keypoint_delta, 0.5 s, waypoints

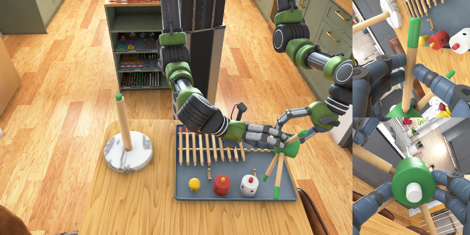R 268 549 471, 94 6 -32, -9 -89 -44, 42, tips 0 -28 144, 12 32 147, -12 30 146. L 314 587 552, -85 53 -1, 47 74 -48, 5, tips 0 10 143, 12 -12 146, -12 -13 146. Base. Camera 1762, 0 69 72, 100 0 0

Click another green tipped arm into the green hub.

R503504509498487494500513507t500529489i500474491m500475493 L496492485497497502502505497t500475486i500524488m500522489 B500500500
